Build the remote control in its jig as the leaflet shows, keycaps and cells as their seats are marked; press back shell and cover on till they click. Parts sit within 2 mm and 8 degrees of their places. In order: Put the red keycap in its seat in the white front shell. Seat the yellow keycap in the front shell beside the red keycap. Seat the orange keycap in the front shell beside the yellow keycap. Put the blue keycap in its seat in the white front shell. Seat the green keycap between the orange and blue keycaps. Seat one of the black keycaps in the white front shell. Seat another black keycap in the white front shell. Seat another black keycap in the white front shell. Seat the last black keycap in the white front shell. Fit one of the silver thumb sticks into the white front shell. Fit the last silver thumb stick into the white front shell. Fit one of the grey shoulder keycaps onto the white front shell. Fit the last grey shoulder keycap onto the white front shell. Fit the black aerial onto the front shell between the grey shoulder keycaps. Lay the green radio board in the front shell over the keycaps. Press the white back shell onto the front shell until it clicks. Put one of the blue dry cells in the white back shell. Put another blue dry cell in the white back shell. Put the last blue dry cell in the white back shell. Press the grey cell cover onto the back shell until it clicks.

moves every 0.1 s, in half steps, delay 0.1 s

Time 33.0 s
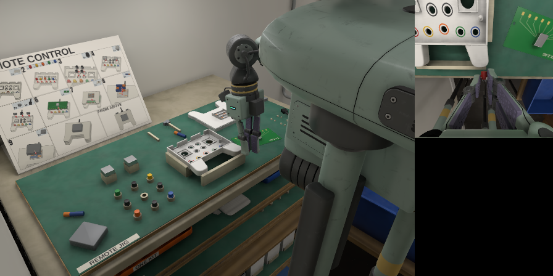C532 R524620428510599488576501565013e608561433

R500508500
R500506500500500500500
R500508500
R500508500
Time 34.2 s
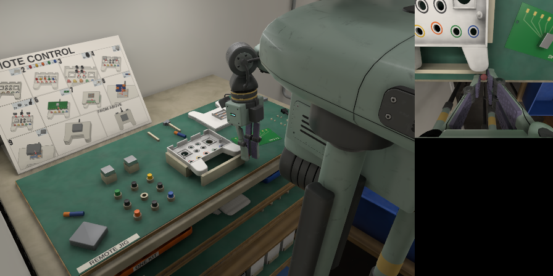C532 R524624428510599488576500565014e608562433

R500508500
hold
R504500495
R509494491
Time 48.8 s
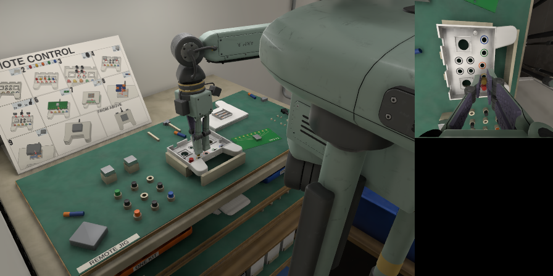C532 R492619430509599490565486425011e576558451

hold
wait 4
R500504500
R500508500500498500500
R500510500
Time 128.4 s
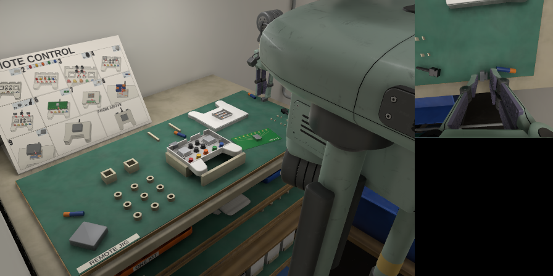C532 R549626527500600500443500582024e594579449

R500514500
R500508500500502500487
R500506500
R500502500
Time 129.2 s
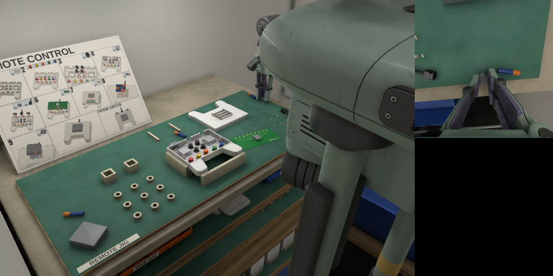C532 R549629527500600500443500582016e595581449

R498484499500502500500
R493470492500510500500
R475470470500536500500
R457476446500564500500
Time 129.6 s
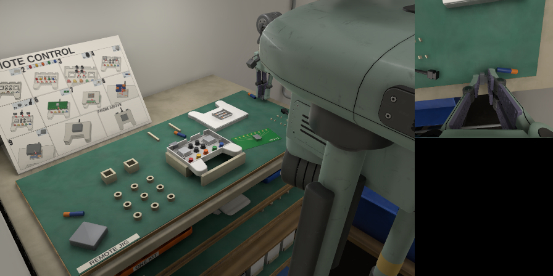C532 R549626526500600500446500584016e594579449

R445482434500584500500
R442486428498590499500
R440488427497592501500
R438488426499594502500
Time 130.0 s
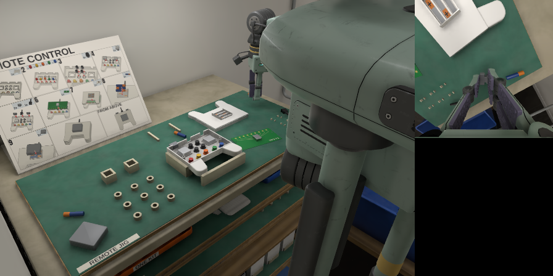C532 R538622513501600501498499600016e598575446

R440488427499594502500e501480494
R437486423499596502500e495478497
R438488426497592501500
R438488426497594501500
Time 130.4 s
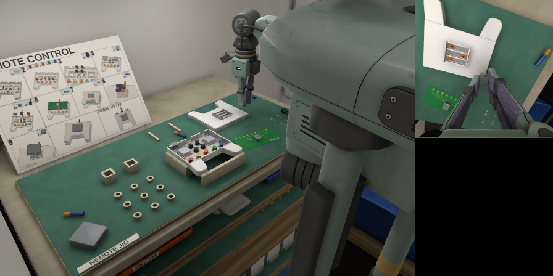C532 R526619497500600501562499578016e598571445

R438488426499596502500
R440488427499594502500
R438488426499594502500e475476506
R440488427499592502500e471484510
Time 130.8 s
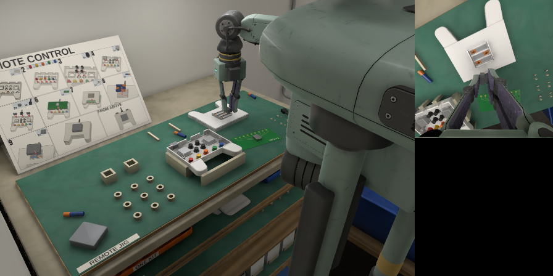C532 R513617481500600501598500520016e595562444

R440488427499594502500e468494516
R441488429497592501500e464496518
R449496440497580501500e465508523
R458506449500566500500e470502517
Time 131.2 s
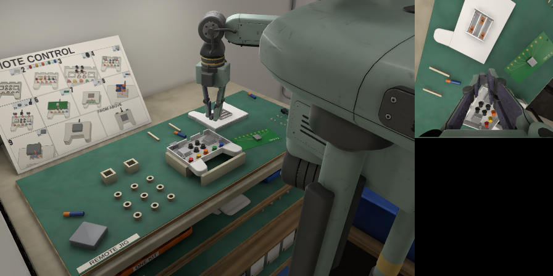C532 R500614465500600500589500455016e588560447

R469514463500548500500
R480516477500530500500
R492512489499514502500
R499504497499504502500
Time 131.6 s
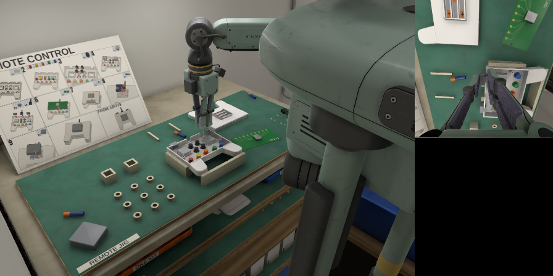C532 R493616457500600500567500426016e583559449

hold
hold
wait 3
R500502500
R500504500
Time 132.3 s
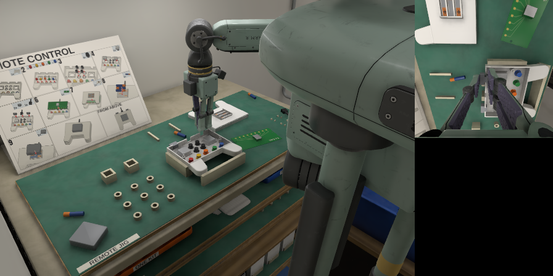C532 R493617457500600500565500424016e583559449

R499508497
R495508496
R495508496
R497508496
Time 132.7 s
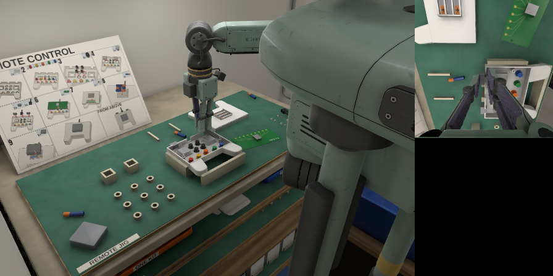C532 R493618456500600500566500424016e583560449

R499508497
R500510500
hold
hold
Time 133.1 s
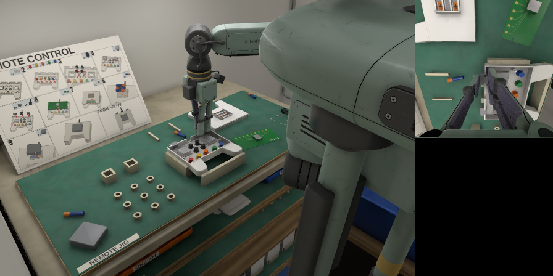C532 R492620456500600500565500424016e583560449

hold
R500506500
R500512500500502500510
R500508500500502500503
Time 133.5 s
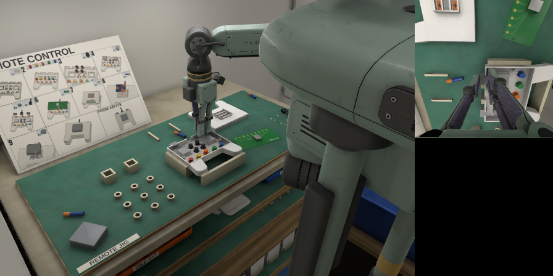C532 R492621456500600500565500424016e583561450

R500500500500500500500
R500484500
R507472503500496500500
R533470518500484500500
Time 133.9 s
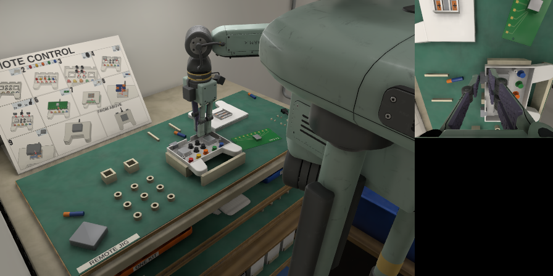C532 R492620456500600500565500424019e583560450

R565480536500470500500
R590494548500460500500e573536473
R601506553500456500500e576548470
R605512555501452498500
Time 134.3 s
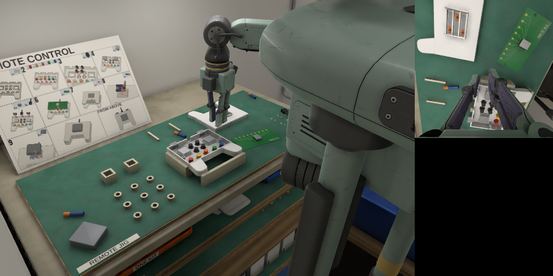C532 R507616464499600500581501441019e593563445

R603512554501452498500
R603512554501452498500
R603512554501454498500e551506454
R603514554501454498500e544500455
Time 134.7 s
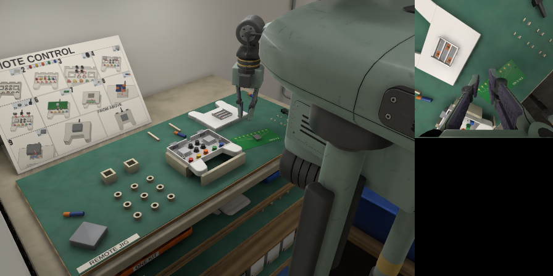C532 R529619476499600500596501473019e608573438

R606512556501452498500
R605514555500452500500
R599514552500454500500
R587512546501458498500e518496476
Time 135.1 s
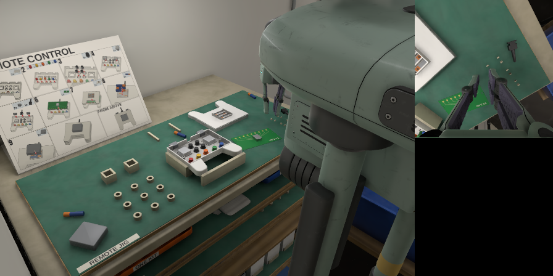C532 R551622487499600500600501507019e617576429

R572510539501466498500e512484479
R550508526501478498500e505488489
R530510517501486498500e505504494
R514506509
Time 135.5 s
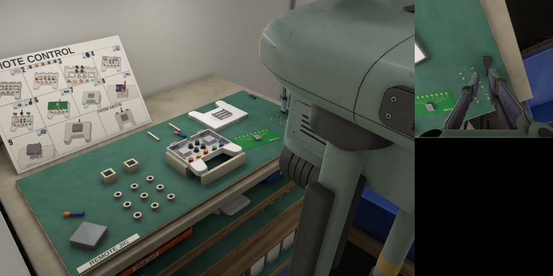C532 R565624495500600499596501528019e620575425

R504502502
hold
hold
hold
